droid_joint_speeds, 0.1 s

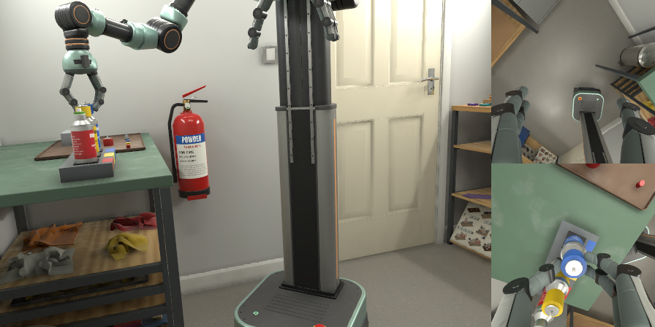R joints 20 25 79 23 -100 -167, 515 -409 1025, 0 0 -100, -95 30 0, 30, tips 0 -24 146, 12 24 147, -12 22 147. L joints 39 -1 76 -1 -115 90, 596 233 1135, 0 0 -100, 0 -100 0, 126, tips 0 75 145, 12 -74 147, -12 -74 147. Torso joints 945. Base. Camera 1282 506 1058, -86 -48 -20, -47 88 -6

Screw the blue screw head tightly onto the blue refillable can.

[0.00, 0.00, 0.00, 0.00, 0.00, 0.00, 0.89, 0.000, 0.033, -0.013, 0.000, -0.033, -0.009, 0.000, -0.007, -0.017, 0.00, 0.00, 0.00, 0.00, 0.00, 0.00, 0.00, 0.000, 0.000, 0.000, 0.000, 0.000, 0.000, 0.000, 0.000, 0.000, 0.000, 0.000, 0.000, 0.00]
